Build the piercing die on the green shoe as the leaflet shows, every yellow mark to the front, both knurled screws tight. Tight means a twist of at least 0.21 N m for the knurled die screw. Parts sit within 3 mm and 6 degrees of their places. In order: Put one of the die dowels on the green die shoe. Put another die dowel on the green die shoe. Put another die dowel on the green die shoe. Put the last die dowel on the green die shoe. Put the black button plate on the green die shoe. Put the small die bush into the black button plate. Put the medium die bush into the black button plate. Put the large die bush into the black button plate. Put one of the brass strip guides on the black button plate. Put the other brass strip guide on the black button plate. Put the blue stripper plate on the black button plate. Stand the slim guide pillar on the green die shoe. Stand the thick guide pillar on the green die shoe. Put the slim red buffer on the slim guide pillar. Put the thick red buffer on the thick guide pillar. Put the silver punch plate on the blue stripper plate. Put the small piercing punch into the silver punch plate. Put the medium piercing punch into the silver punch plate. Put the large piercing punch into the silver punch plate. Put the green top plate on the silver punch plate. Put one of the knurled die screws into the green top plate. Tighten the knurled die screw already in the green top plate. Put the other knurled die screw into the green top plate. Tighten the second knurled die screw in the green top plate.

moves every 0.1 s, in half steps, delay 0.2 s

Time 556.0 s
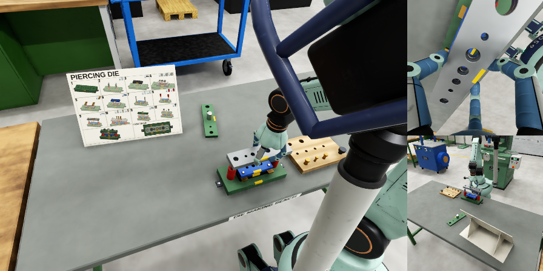C547 R555653371498600502534503406057t500448646i522516645m473516645e603543313

R501514504502500502500
R500514500
R500514500
R500520500
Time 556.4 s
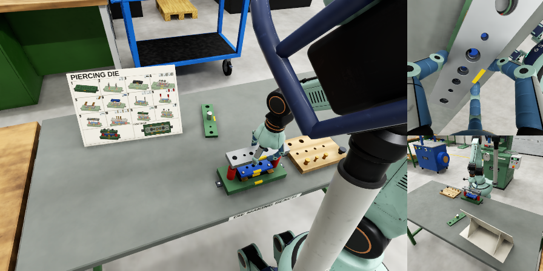C547 R555656373498600504533504406057t500448646i522516645m473516645e601543316

R500524500
R500524500
R502526498
R502524498
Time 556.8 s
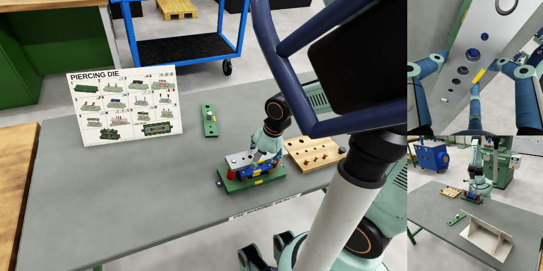C547 R555662373498600504534504406057t500448646i522516645m473516645e599543319

R500518500
hold
hold
hold
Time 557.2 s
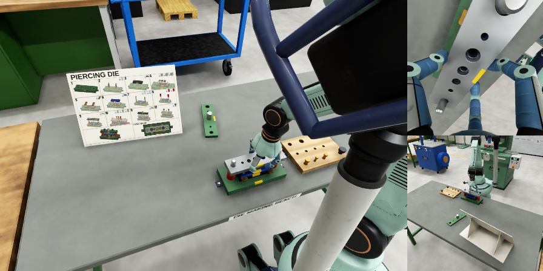C547 R555667373498600504534504406057t500448646i522516645m473516645e596544322

R500502500500500500500t500522497i494488497m506491497
Rt500508499i499495499m501496499
Rt500499500i501500500m499500500
Rt500497500i503501500m496501500
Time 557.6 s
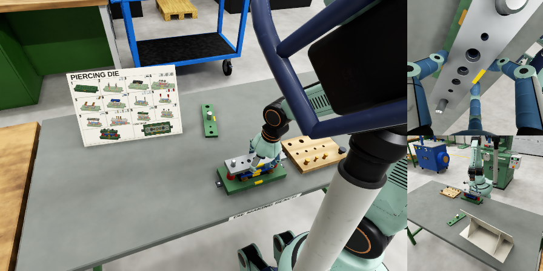C547 R555667373498600504534504406057t500448646i522516645m474516645e596544322

Rt500496500i505502500m495502500
Rt500490500i523511501m480510501
Ri525511501m481510501
Rt500498500i517507501m487507501
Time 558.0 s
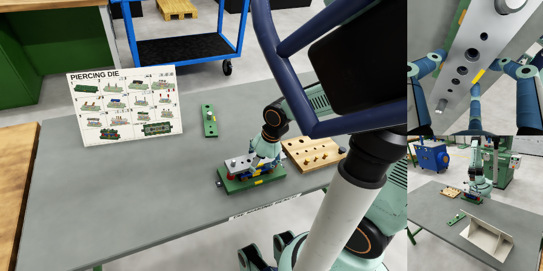C547 R555667373498600504534504406066t500444646i526518645m470518645e596544322

Rt500505500
Rt500509500
Rt500508500
hold
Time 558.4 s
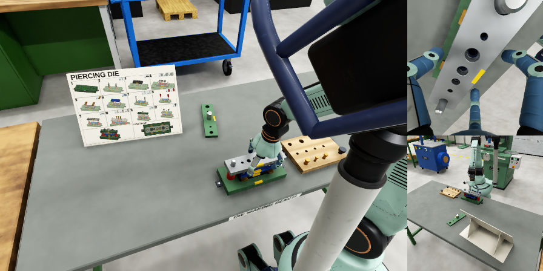C547 R555667373498600504534504406094t500441646i546527646m454526647e596544322

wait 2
R500498498t500502500
R500488498t500503500
R502476500
R502460500
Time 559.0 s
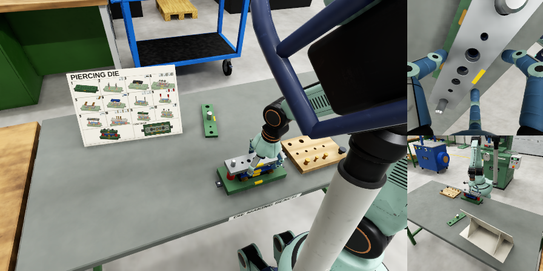C547 R555667373498600504534504406091t500446646i546527646m454526647e596544322

R505452503500502500500t500501500i495497500m505497500
R514454510498508500500t500498500i489494500m510494500
R523460519498514500500i490494500m510494500
R534472525498518500500i490494500m510494500
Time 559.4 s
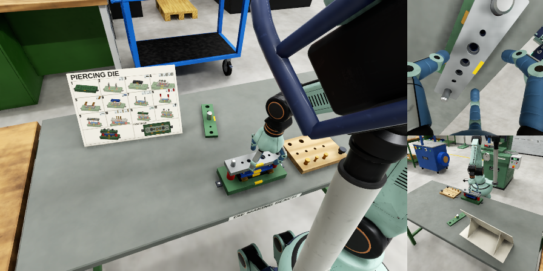C547 R555659373497600504533505406089t500448646i545526646m455526647e600543317

R541484530498522500500i490494500m511494500
R548490535500528498500i490494500m511494500
R556494535500532498500i490494500m511494500
R560496535498532498500i490494500m511494500
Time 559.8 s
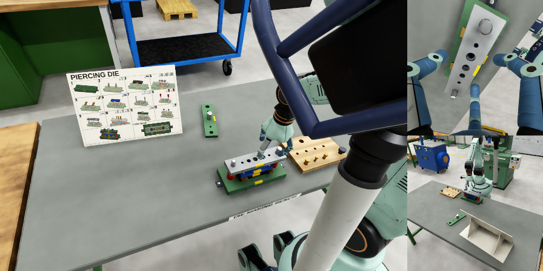C547 R562653378497600503520503402071t500446646i533519647m467519647e600543313

R560496531498532498500t500502500i498499499m502499499
R561500529500532498500t500510500i494496497m507496497
R563502524500532500500t500505500i496498500m504498500
R564506522500532498500t500512500i498499501m503498501
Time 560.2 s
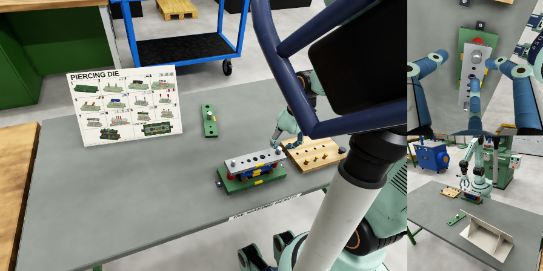C547 R575651385498600502496502400054t500446646i522513646m478512647e598543314

R564510518500532498500t500512500i499499501m501499501
R565512516498532498500t500512500i498499500
R567514511498532498500t500512500i498499500
R566518508500534498500t500512500
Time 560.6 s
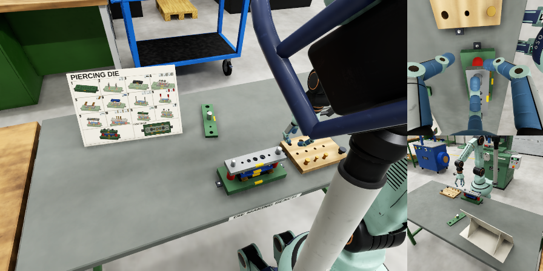C547 R589653390498600502471501404041t500459647i520512646m482511647e595543316

R565520504500532498500t500512500
R565522502500530498500t500503499i495497498m505497498
R565524500499530496500t500509496i485491493m515492493
R559526499499526496500t500503499i498498499m503499499
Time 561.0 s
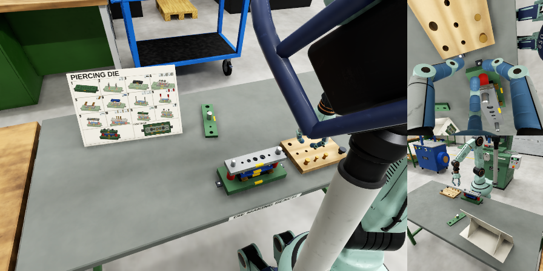C547 R603656392498600501449500414029t500474647i518511646m482510646e594544321

R548530496498522498500t500510497i493496496m508496496
R534540499500516498500t500499502i508505504m491505504
R522548498500510498500t500500501i500501501m499500501
R512542498t500497503i508505504m492504504
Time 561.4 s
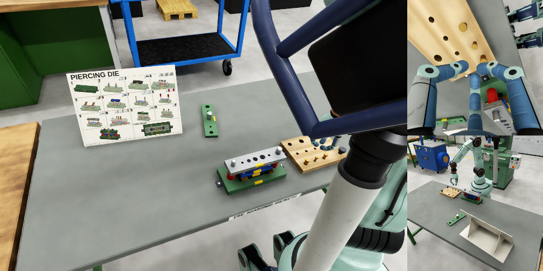C547 R616662391499600500432499426013t500481644i511506643m490506643e595545327

R504530499
R500516500
Ri502501501
Rm499501500
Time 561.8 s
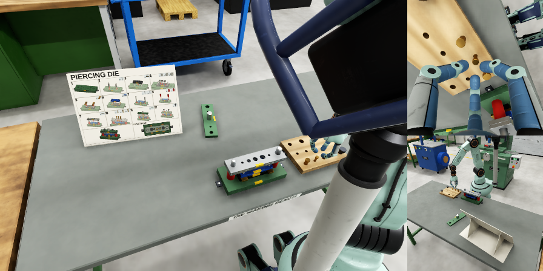C547 R619671391500600500429499429022t500480647i516509646m484509646e597546334

hold
R500502500
R500514498
R500526498502502500500t500501500i499499500m501500500
R498530500t500505498i495497498m505497498
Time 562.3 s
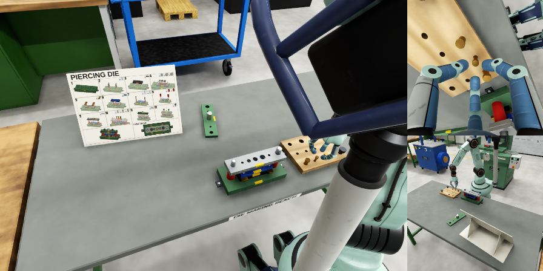C547 R619672391500600500429500429025t500480647i518511647m482510647e597547335

R498528500500500500500t500503500i497498500m503498500
R500518498t500503498i496498498m504498498
Rt500499501i501500501m499501501
Rt500500501i500500501m500500501
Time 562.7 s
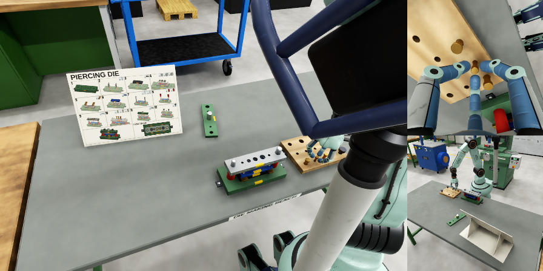C547 R618678391500600500429500430018t500483646i515509646m485508646e598548339

Rt500503501i497498501m502499501
Rt500505500m503498500
Rt500506500i495497500m504497500
Rt500505500i496498500m504497500
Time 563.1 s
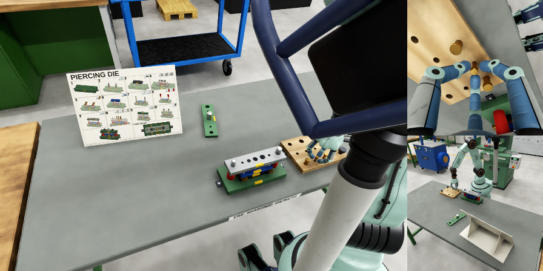C547 R619678391500600500429500430015t500485647i513508647m486508647e599548340

Rt500501499i498499499m501499499
Rt500504498i494497497m505497497
Rt500507496i491494494m508495495
hold
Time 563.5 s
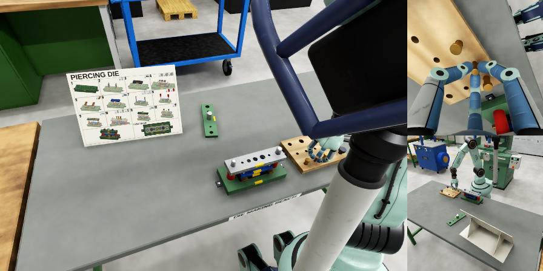C547 R619678391500600500429500430010t500487647i511507647m488507647e599548339

Rt500506497
Ri493496496
hold
hold
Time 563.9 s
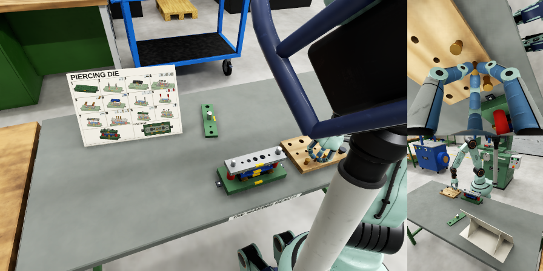C547 R619678391500600500429500430008t500488646i510506646m488507646e599548340

R500488500
R500476500
R500470500
R498468500
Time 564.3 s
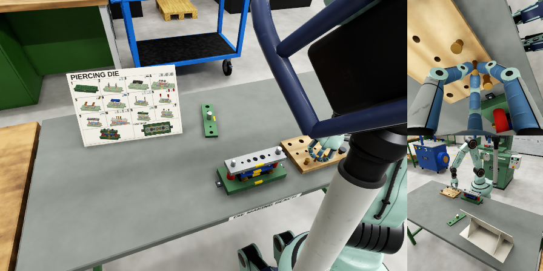C547 R619677391500600500429500430009t500488646i510506646m488507646e598548339

R492454501
R480440503
R458434505
R436436506
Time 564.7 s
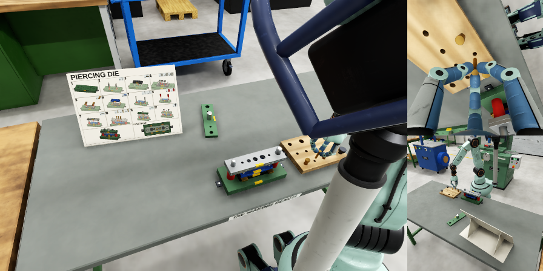C547 R618669391500600500429500430009t500488646i510506646m488507646e597546332

R418436507
R406436505
R398440498
R393448493
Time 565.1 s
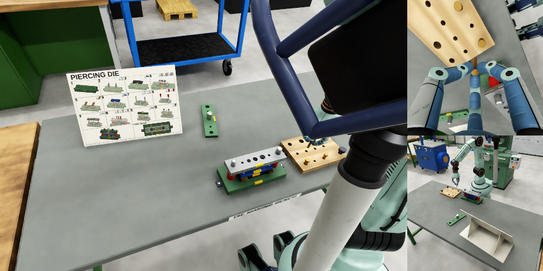C547 R603653392501600501429501430008t500488646i510506646m488507646e594544321

R390460483499500504500
R388470474
R387480466
R390492457
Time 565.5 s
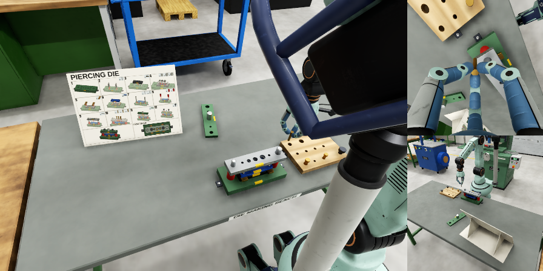C547 R583644391501600501429501430008t500488646i510506646m488507646e596543314

R395504452
R403514451
R422528456
R444542467
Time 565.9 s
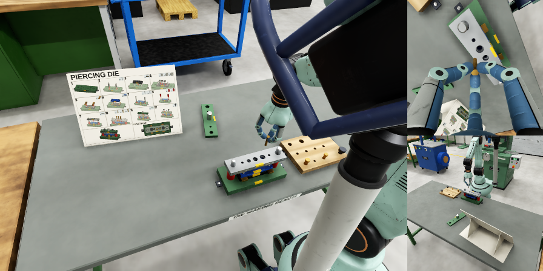C547 R557641381501600501429502430008t500488646i510506646m488507646e600543314

R469548481
R487544492
R497526496
R500508500m509496495
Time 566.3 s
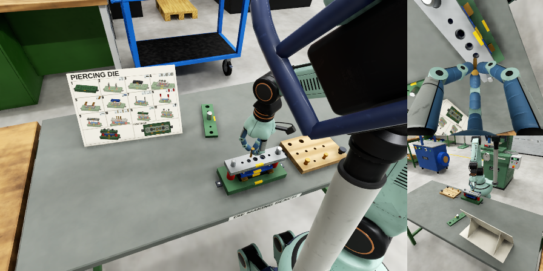C547 R546650375501600501429501430008t500488646i510506646m488507646e598543320

hold
hold
R498510500
R498520500
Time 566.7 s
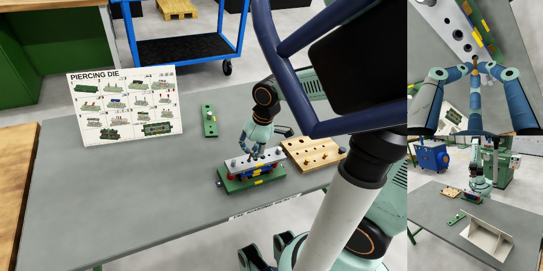C547 R546652375500600500429500430008t500488646i510506646m489507646e597544321

R498522500
R500520500
R500522500m507495496
R500528500
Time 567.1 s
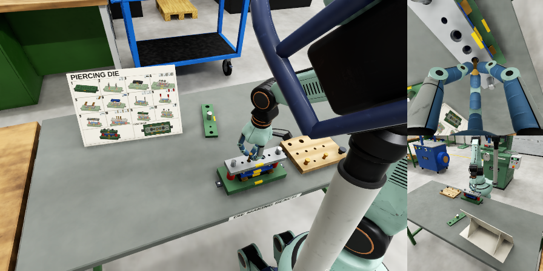C547 R546656375500600500429500430008t500488646i511506646m489507646e596544323

R500528500
R500522500
R500514500
hold
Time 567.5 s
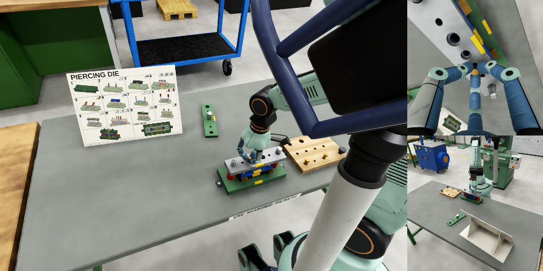C547 R546662375500600500429500430008t500488646i510506646m489507646e593545325

hold
Rt500503498i496498498m504498498
Rt500500501i499500500m501500500
Rt500498500i502501500m498501500
Rt500495500i504502500m497502500
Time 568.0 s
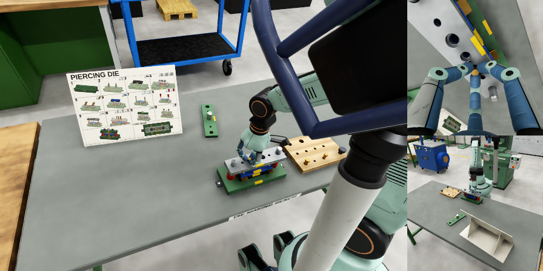C547 R546662375500600500429500430008t500488646i510506646m489507646e593545326

Rt500492500i506503500m495503500
Rt500492500i507504500m494503500
Rt500493501i507504501m494503501
Rt500494501i506503501m494502501
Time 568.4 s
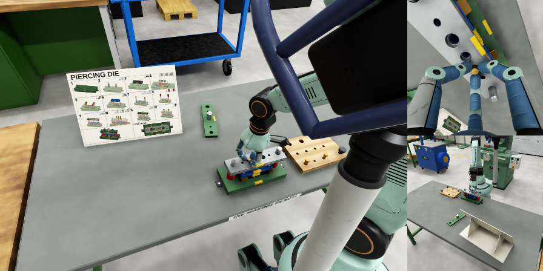C547 R546663375500600500429500430015t500485646i513507646m486508646e593545326

Rt500496501i504502501m497501501
Rt500502499i497498499m504498499
R500492500t500507498i491495497m509495497
R502474500
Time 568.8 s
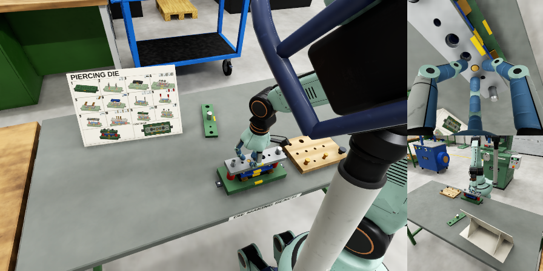C547 R546662375500600500429500430027t500478646i518510646m481511646e593545326

R513458504t500497501i504502501m496502501
R532450509500502500500t500494502
R557458513
R580474519500504500500m497502501
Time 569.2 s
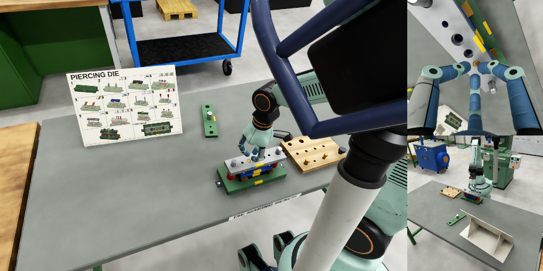C547 R548656376500600500429500430018t500482645i514508645m486508645e595544323

R595488525500504500500i501501501
R608494527500504498500
R614498528500506498500
R618502527500506498500
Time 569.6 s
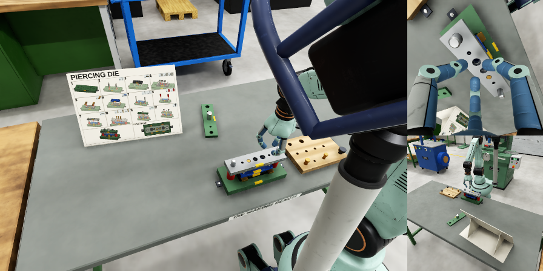C547 R566651380499600500427499432028t500478647i519511646m481511646e600543314

R616508528501504496500
R616514530501504496500
R616520530499506496500
R614524528499506496500
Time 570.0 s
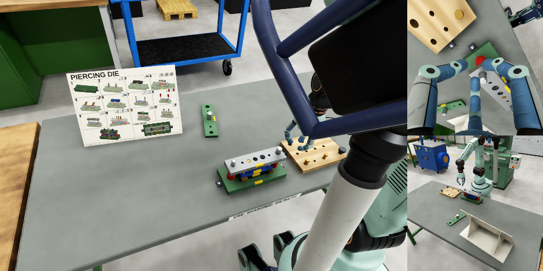C547 R591652386498600500424499435028t500478647i519511647m481511646e596543312

R612530526501504496500
R607534525502504498500
R591540522500504498500
R570550517499504496500
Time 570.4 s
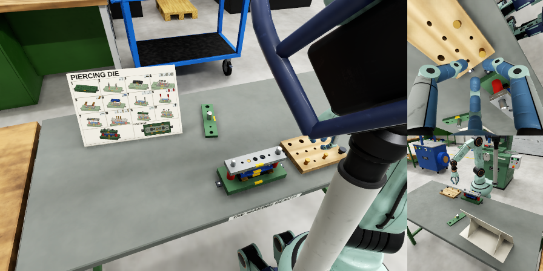C547 R612656391499600500422499437028t500478647i519511647m481511646e594544322

R547554513
R521552507
R506538501
hold
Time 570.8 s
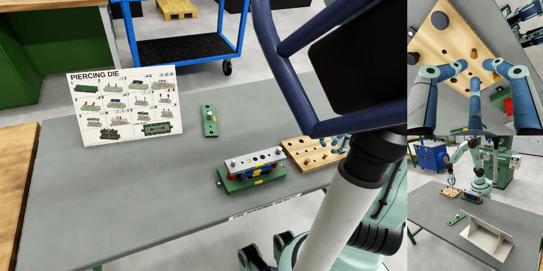C547 R628667395499600499421499439028t500478647i519511647m481511646e599547336

R500504500
hold
R500500500
R500508500
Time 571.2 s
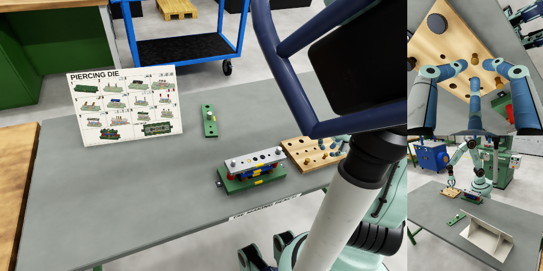C547 R629671395500600500421500439028t500478647i519511647m481511646e600548339

R502524500502500500500
R502534500t500502499i498499499m502499499
R502534498t500505498i493496497m506496497
R500526498t500501500i498499500m501499500
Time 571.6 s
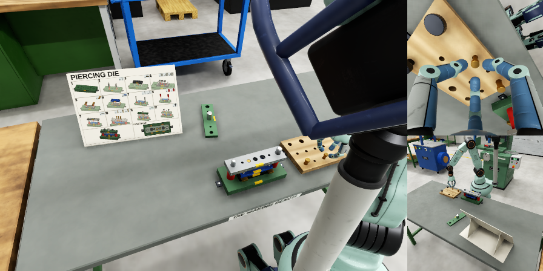C547 R629674395500600500421500439028t500478647i519511647m481511646e601549341

R500512500t500503499i496498498m504498499
Rt500505498i493496497m506496497
Rt500499500i500500501m500500501
Rt500501500i498499500m502499500
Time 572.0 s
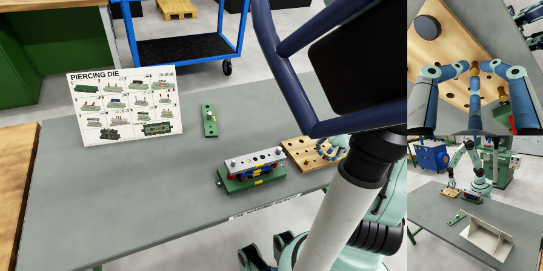C547 R629679395500600500421500439021t500481646i515509645m484509645e602550344

Rt500504499i495497498m505498498
Rm506497497
Rt500505498i494497497m505497497
Rt500504499m505497498
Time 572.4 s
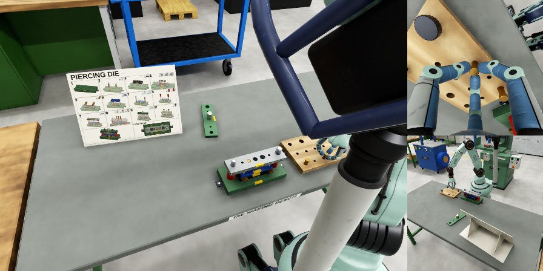C547 R629679395500600500421500439013t500484645i511507644m488507644e602550344

hold
hold
R500488500
R500476500
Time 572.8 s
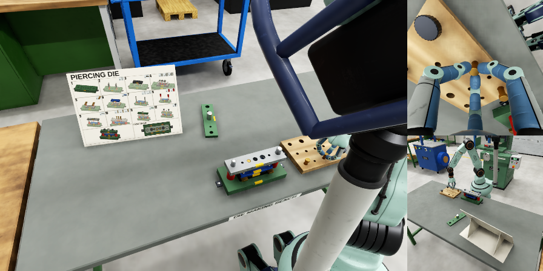C547 R629679395500600500421500439012t500485645i511507644m488507644e602550344

R500470500t500504498i495497498
R498466500
R490452502
R476440502
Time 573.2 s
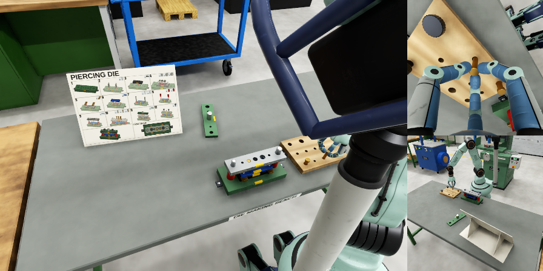C547 R629674395500600501421500439012t500485645i511507644m488507645e601549341

R452442502
R428448506
R410450505
R395450503
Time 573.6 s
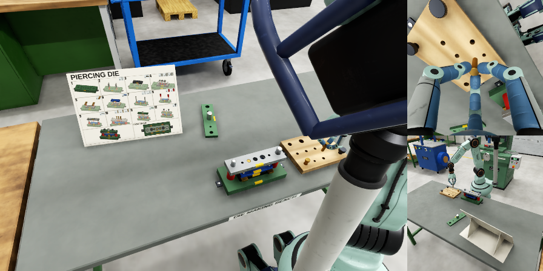C547 R621661395500600501421501439012t500485645i511507645m488507645e597546332

R390454496
R387458488498502502500
R385464480
R384470472499500504500
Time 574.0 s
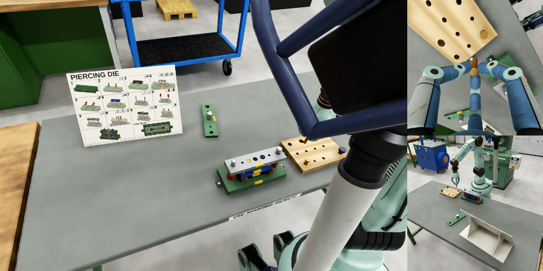C547 R599651395501600501420502439012t500485645i511507645m488507645e594544321

R387476464
R388482457
R393488453
R403496451
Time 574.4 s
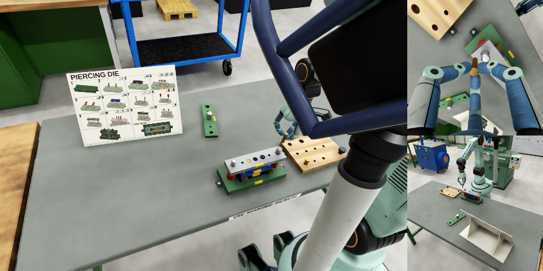C547 R574645389501600501420501440012t500485645i511507645m488507645e597543315

R422512458
R442526467
R464538479
R484542490
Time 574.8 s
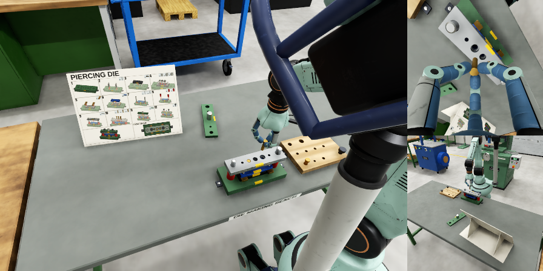C547 R555645379501600501420501440012t500485645i511507645m488507645e600543316

R496526499
hold
hold
hold
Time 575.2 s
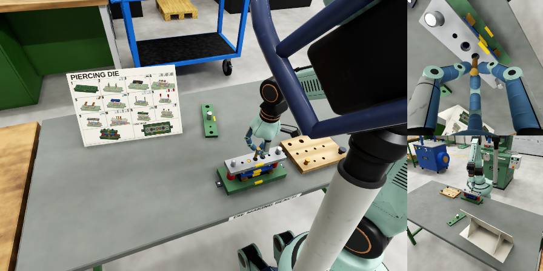C547 R552652377500600500420500440012t500485645i511507645m488507645e598543319

R500504498500500498500
R497510496501500494500
R497514496501500494500
R498516498
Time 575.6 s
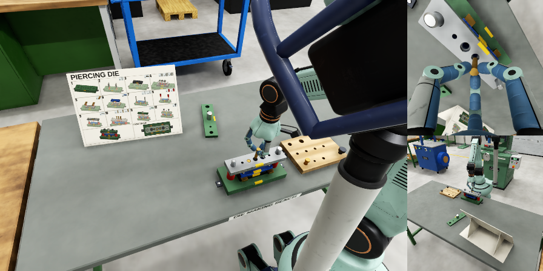C547 R552652377501600500420501440012t500485645i511507645m488507645e598543320

R500516500500500498500
R500518500
R498524500
R500528500
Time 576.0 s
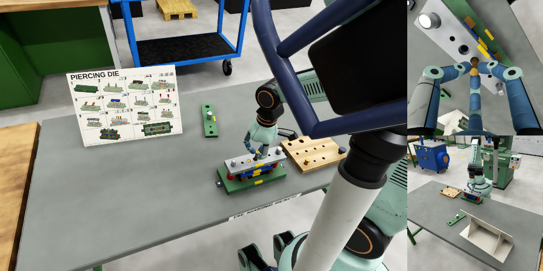C547 R552656377504600500420504440012t500485645i511507645m488507645e596544322

R500526500
R500522500
R500512500
R500504500
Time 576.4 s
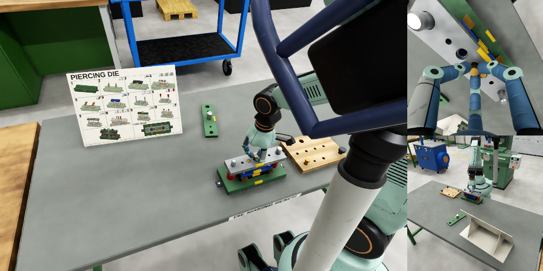C547 R552662377504600500420504440012t500485645i511507645m488507645e594544325

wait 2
Rt500503499i496498498m504498498
Rt500501499i499499499m501499499
Rt500499500i501501500m499501500
Rt500497500i502501500m498501500
Rt500498500
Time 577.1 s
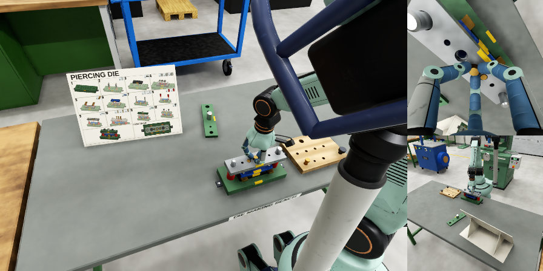C547 R552663377504600500420504440013t500484645i511507645m488507645e593545326

hold
Rt500499501i503502501m497501501
Rt500498501i504502501m497502501
R500498500t500498501i504502501m497502501
